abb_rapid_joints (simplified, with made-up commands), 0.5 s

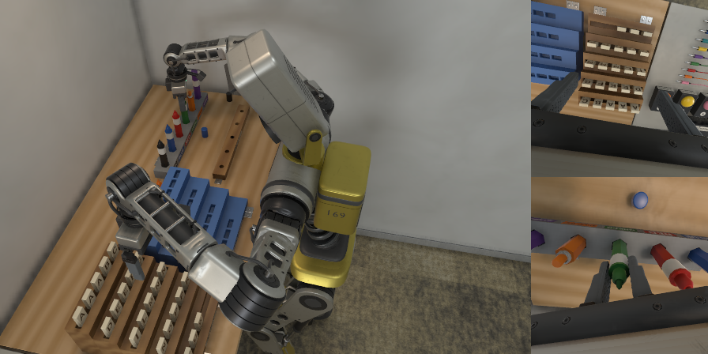R joints 104 44 -121 57 -69 78 165, 555 -394 115, 0 0 -100, -39 92 0, 25. L joints 12 126 15 113 134 -98 28, 290 342 361, 0 0 -100, 0 100 0, 110. Torso joints 432. Base. Camera -73 776 1159, 17 -65 -74, -97 -26 0
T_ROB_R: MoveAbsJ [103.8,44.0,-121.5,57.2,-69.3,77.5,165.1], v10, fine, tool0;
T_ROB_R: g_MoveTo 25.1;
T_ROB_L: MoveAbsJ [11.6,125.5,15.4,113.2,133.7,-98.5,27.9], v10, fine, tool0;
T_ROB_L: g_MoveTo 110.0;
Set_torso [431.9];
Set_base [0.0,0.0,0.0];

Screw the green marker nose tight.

T_ROB_R: MoveAbsJ [103.8,44.0,-121.5,57.2,-69.3,77.5,165.5], v10, fine, tool0;
T_ROB_R: g_MoveTo 44.1;
Set_base [-0.1,-0.1,0.0];
